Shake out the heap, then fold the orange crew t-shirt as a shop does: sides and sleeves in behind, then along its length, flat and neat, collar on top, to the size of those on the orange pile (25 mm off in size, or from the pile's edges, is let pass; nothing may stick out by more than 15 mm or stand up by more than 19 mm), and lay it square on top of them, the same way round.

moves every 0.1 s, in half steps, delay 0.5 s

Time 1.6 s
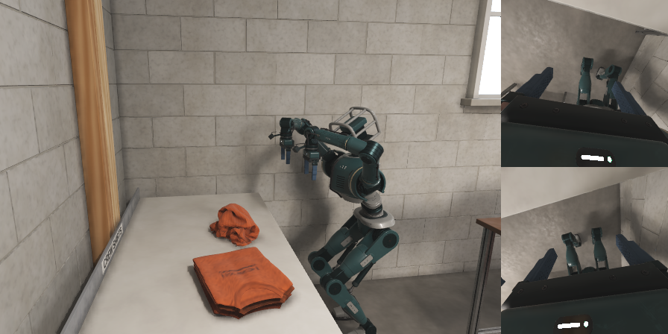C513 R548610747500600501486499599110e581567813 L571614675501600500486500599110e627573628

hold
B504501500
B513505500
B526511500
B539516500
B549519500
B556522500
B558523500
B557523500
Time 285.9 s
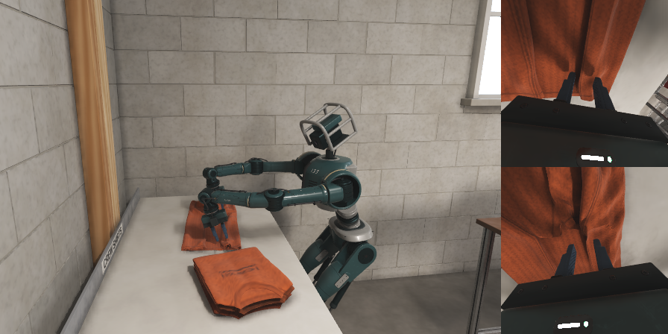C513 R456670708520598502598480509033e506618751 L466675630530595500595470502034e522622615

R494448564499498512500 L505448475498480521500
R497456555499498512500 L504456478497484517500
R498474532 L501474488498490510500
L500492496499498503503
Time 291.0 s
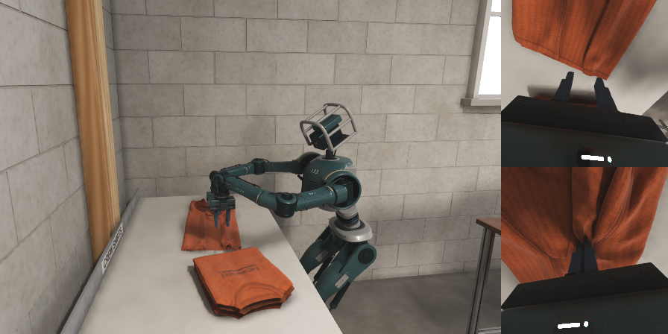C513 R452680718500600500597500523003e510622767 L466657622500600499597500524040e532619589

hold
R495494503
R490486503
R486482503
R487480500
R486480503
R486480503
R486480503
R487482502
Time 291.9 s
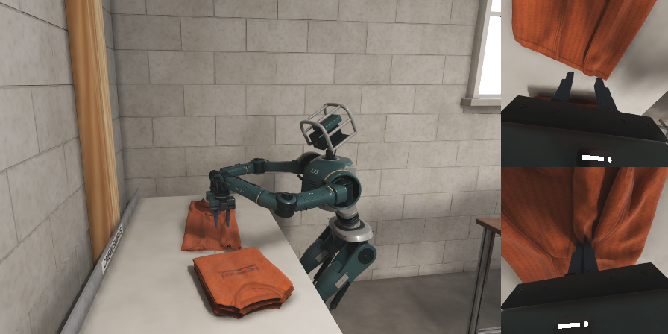C513 R451679719500600500597500523003e509622767 L466657622500600499597500524040e532619589

R492488502
hold
hold
hold
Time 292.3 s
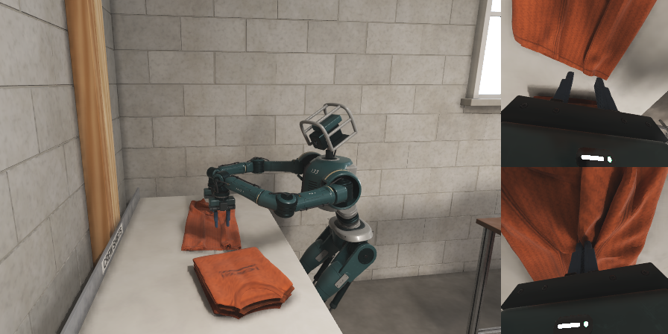C513 R448675719500600500597500523003e508620764 L466657622500600499597500524040e532619589

R492498506501508502500
R484496513500514504500
R479496515498516505500
R480496517498516505500
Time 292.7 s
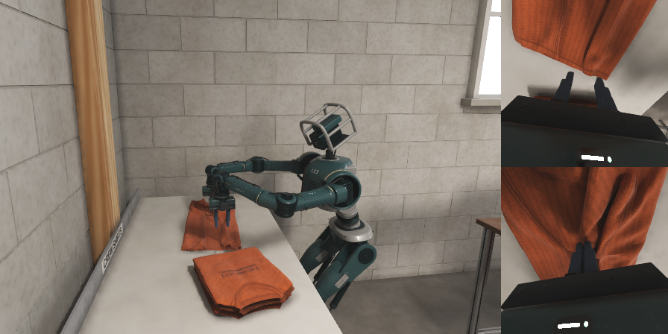C513 R446672720500600500597500523003e508619763 L466657622500600499597500524040e532619589

R480496517498516505500
R480494517499516507500
R480494517498516505500
R481496516498516505500
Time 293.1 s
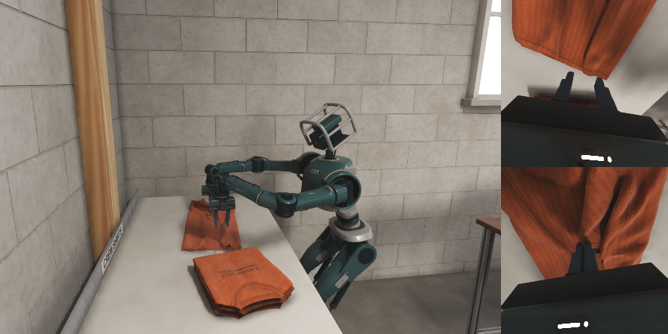C513 R444672721498600500599502517003e508619763 L466657622500600499597500524040e532619589

R481496516498516505500
R481496516498518505500
R483500520498520505500e500494504
R489508522498522505500e505498513
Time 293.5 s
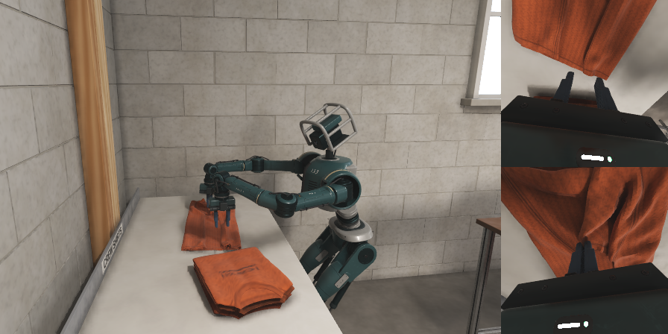C513 R440671725494600499600506505003e508618763 L466657622500600499597500524040e532619589

R490510525498524505500e506504517
R492510524498522505500e503506514
R490510525498522505500e506504515
R490510525498524505500
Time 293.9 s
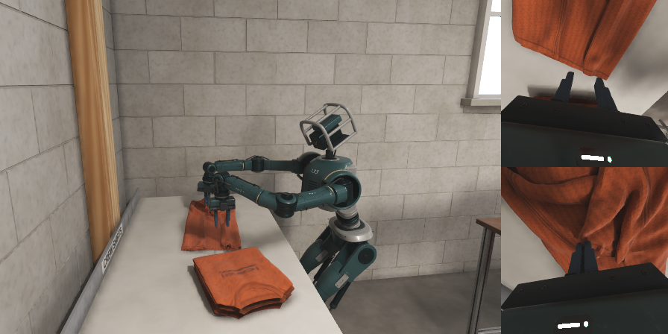C513 R436670728490600498599509492003e508618764 L466657622500600499597500524040e532619589

R491510522497524504500
R491508522497522504500
R495506516499514503500
hold
